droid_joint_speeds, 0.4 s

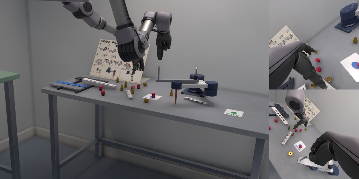R joints -3 18 122 26 -81 -8, 447 -299 284, 0 0 -100, 94 34 0, 14, tips 15 32 124, 22 60 125, 5 62 125, -12 43 56, -28 40 51. L joints 49 -23 15 139 35 -139, 615 -91 141, 0 0 -100, -100 0 0, 96, tips 15 12 123, 26 -105 124, 5 -106 125, -16 -106 122, -40 -102 103. Torso joints 634. Base. Camera -1060 -902 564, 86 42 -28, 45 -89 3

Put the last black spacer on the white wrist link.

[-0.04, -0.03, -0.10, -0.01, 0.11, -0.09, 1.00, 0.000, -0.014, 0.004, 0.000, 0.007, 0.001, 0.000, 0.003, 0.002, 0.000, 0.000, 0.000, 0.000, 0.000, 0.000, 0.01, 0.00, -0.02, -0.01, -0.01, 0.01, 0.00, 0.000, 0.000, 0.000, 0.000, 0.000, 0.000, 0.000, 0.000, 0.000, 0.000, 0.000, 0.000, 0.000, 0.000, 0.000, 0.000, 0.000, 0.000, 0.000]
